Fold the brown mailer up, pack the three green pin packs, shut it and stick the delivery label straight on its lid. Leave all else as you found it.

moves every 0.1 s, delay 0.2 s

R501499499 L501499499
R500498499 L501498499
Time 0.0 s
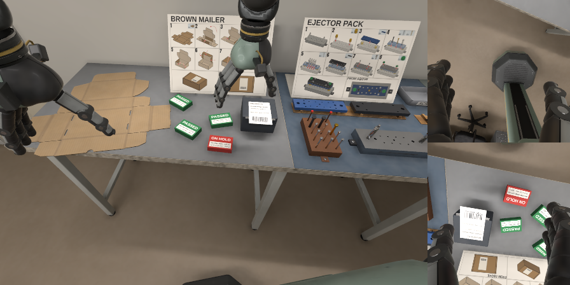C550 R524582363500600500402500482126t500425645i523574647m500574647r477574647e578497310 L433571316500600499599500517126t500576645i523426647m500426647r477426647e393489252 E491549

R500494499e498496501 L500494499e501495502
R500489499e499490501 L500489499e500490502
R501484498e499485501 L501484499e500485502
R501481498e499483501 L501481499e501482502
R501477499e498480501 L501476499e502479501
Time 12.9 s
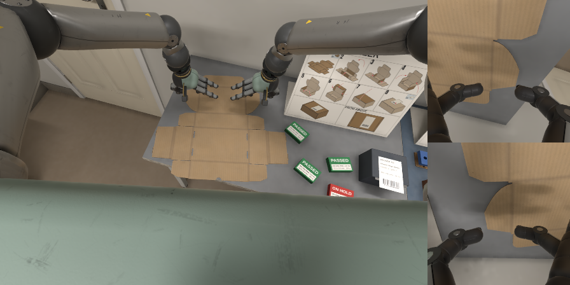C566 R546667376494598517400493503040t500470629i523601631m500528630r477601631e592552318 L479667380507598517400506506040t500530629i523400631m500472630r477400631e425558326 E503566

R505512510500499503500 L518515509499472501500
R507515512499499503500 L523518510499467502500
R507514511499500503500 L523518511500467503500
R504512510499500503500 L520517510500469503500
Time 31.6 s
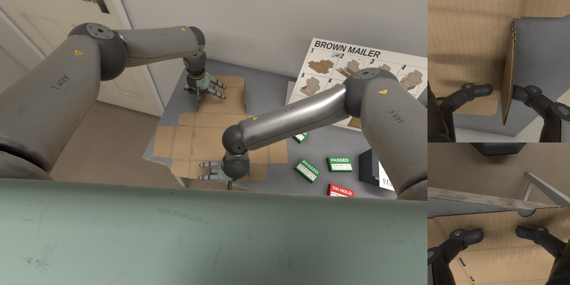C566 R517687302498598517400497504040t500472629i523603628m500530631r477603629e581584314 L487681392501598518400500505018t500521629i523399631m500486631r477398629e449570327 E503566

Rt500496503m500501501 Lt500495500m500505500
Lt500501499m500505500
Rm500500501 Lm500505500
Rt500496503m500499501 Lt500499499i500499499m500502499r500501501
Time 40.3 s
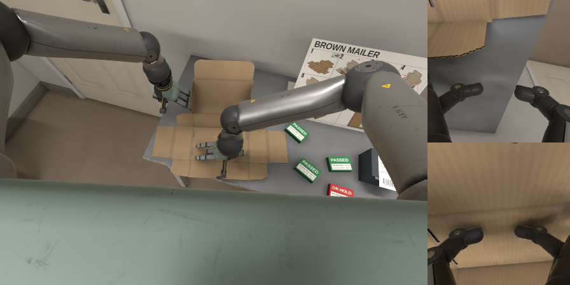C566 R513687323497597523400496504039t500471629i523603629m500528631r477603629e580581317 L461672370503599517403499524040t500530629i523401633m500472631r477397629e412555324 E503566

L501520477i500496496
Rt500495506 L499520481498502501500i500495495
L499516488i500495495
L500499505i500495495
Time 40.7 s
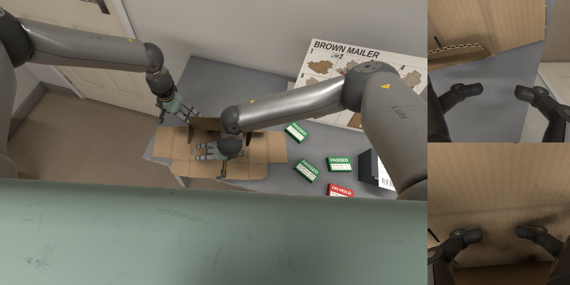C566 R513688323498597523400497504039t500471629i523603629m500528631r477603629e580581317 L463679360502599510407498537040t500530629i523400631m500472631r477397629e412561323 E503566

Rt500495505m500499500 L502483518502501503500i500495495
Rm500500499 L502483518i500494494
Rm500499500 L502493508502501501500i500494493
Rm500500501 Li500495494
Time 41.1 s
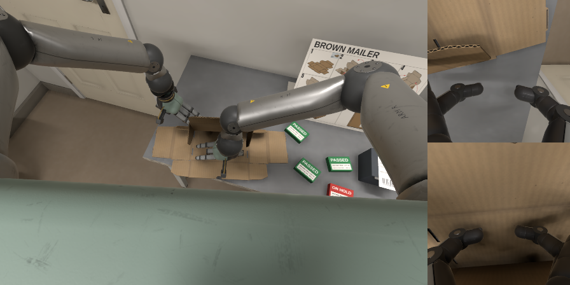C566 R513688323498597523400497504039t500471629i523603629m500528631r477603629e580581317 L463676364501600510407498537040t500530629i523398629m500472631r477397629e414559324 E503566

Rm500500501 Li500496494
L500500499i500496495
Rm500501500 Li500497495
L500501499i500496495
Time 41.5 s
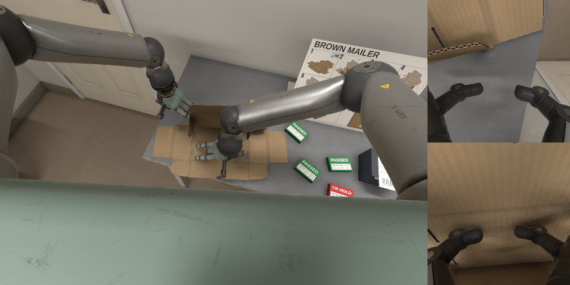C566 R513688323498597523400497504039t500471628i523603629m500527630r477603629e580581317 L463675365501599511407497538040t500530629i523396628m500472631r477397629e414558324 E503566

R500510498e503502496 Li500496494e505497502
Re502499495 Li500496494e507495502
Rm500501501e502497494 Li500495493e507495501
R501510498e502497494 Li500495493e507496501
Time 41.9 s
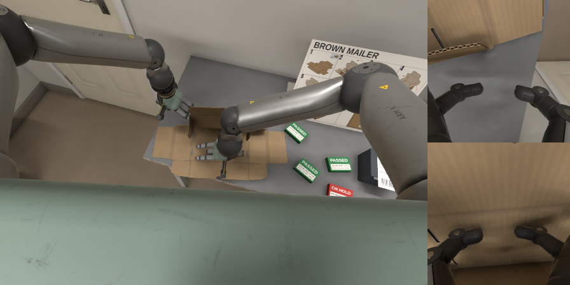C566 R513690322498597523400497503039t500470628i523603629m500528630r477603629e580583316 L463677364501599510407497538040t500530629i523396628m500472631r477397629e414559324 E503566

Re501496494 Li500494492e508495501
Rm500501501e500495493 L501501500i500494492e508495500
Re500495493 Li500493491e508495500
Re499495494 L501500499i500493490e507495500
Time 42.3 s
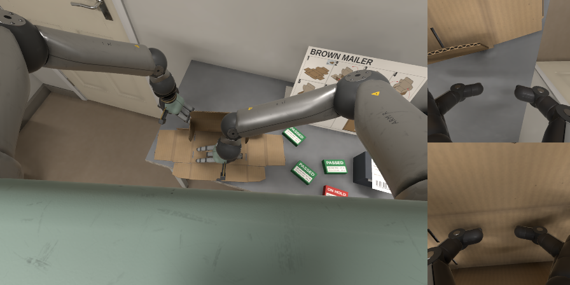C566 R513698322498597523400497504039t500470628i523603629m500528630r477603629e578587314 L463686365501599510407497538040t500530629i523395626m500472631r477397629e418565324 E503566

R501509499e499496494 Li500493490e507496500
Re500498494 L501499500e506497500
Rm500502501 Li500494492e503498499
Li500495493
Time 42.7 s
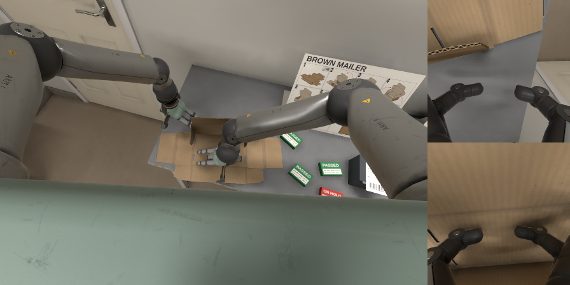C566 R513705322498597523400497504039t500470628i523603629m500528630r477603629e577590313 L463693365501599511408497538040t500530629i523391623m500472631r477397629e420569324 E503566

Li500496493
Li500496494
Li500496494
Li500497494
Li500497495
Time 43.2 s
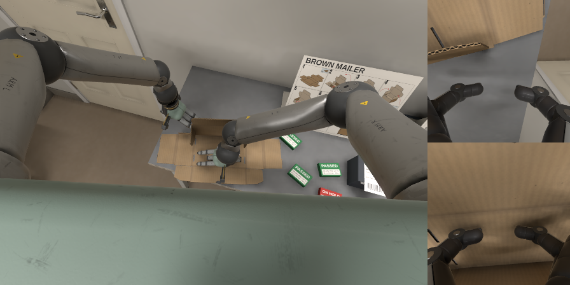C566 R513706322497597523400497504040t500470628i523603629m500528630r477603629e577591313 L463693365501599511408497538040t500530629i523391622m500472631r477397629e420570324 E503566

L502500506i500497495
L505501518i500497495
L498503522499497501500i500497495
L482505517498490502500i500498496
R503502500504501501500m500502502 L467502511499487501500i500498496
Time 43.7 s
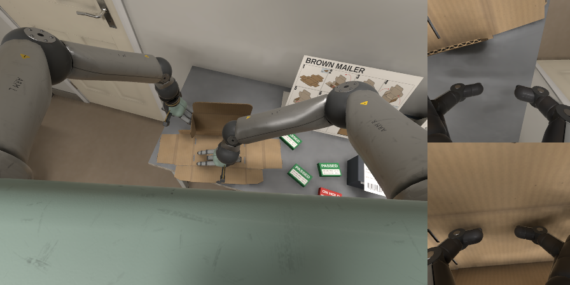C566 R513706323497597523400496504040t500471628i523603629m500528630r477603629e576591313 L463694371500599510407496536040t500530629i523391622m500472631r477397629e424571325 E503566

R506490502512502498500 L458494507500491500500i500500499
R512482511511502498500m500500501 L455489504500495498500i500501501e472488494
R516481524500501500500t500499500m500499499 L458486502500496497500i500502502
R521489535489500501500t500503497 L472486490501492498500i500502502
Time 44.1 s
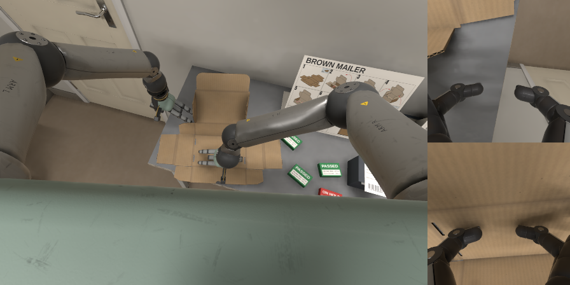C566 R515703323500595532400498505044t500468633i523603629m500530632r477603629e577591311 L449693373498600508403496523040t500530629i523393625m500472631r477397629e419571322 E503566

R522500537483500502500t500503496m500499499e507483506 L494489472501486498500i500501501
R517508529485500502500 L511491458501482498500
R507515513t500501498 L519492450501480498500i500499499
R501519501 L522492446501479497500i500499499
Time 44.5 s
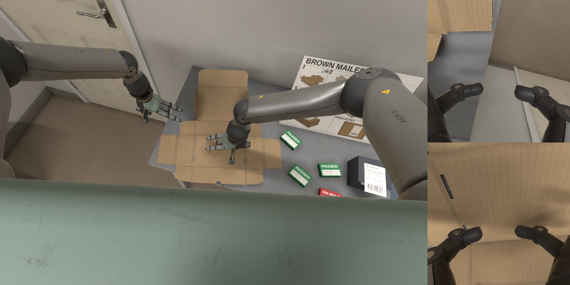C566 R524702339499599514400498506041t500470630i523603629m500529631r477603629e582583314 L441689363501600510400500503040t500530629i523398629m500472631r477397629e402567315 E503566

R501517498 L523491445501479497500e487505490
R501510498 L523492446500479497500e493504494
Rm500500501 L524493447500479497500e496508495
Rm500500502 L525494448500479497500e499512496
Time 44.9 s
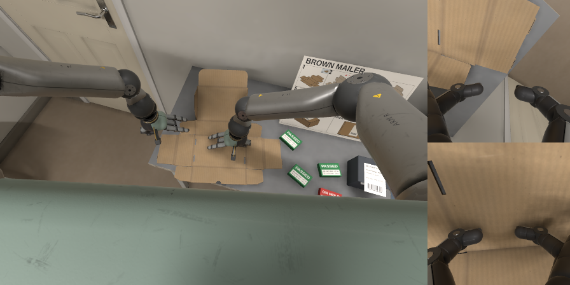C566 R524707341499599513400498506040t500470627i523603629m500528629r477603629e580587314 L451685340501599512404505472040t500530629i523398630m500472631r477397629e395568311 E503566

L526496449500479497500e506515500
Rt500501503 L529500453501478497500e516519505
Rm500500503 L534509459501476497500
Rt500501504 L540517466500475496500
